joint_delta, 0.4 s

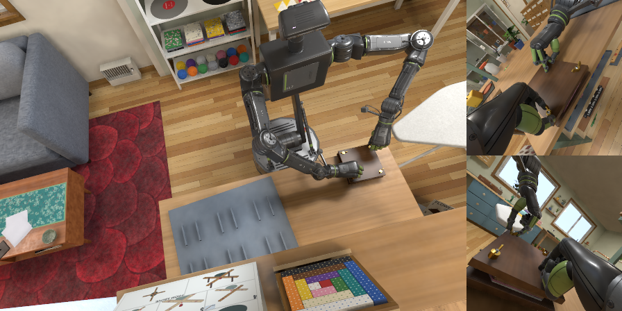R joints 84 10 -124 69 49 26 40, 521 144 900, 11 60 -79, 16 78 61, 0, tips 21 44 80, 17 48 125, 6 44 74, -10 40 67, -22 38 60. L joints 101 73 -122 120 64 -35 27, 432 260 911, 1 0 -100, -85 53 -1, 7, tips 22 -32 124, 15 -64 126, 7 -44 70, -10 -41 63, -21 -40 57. Torso joints 440. Base. Camera 861 -390 2226, -42 -1 -91, 28 95 -14

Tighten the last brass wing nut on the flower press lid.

R504511515516473481519500t500500499i500496499m500500500r500500500l500500500 L462492542548338399773506t489505500i500498500m500500504r500500502l500501503 T501 B500500500
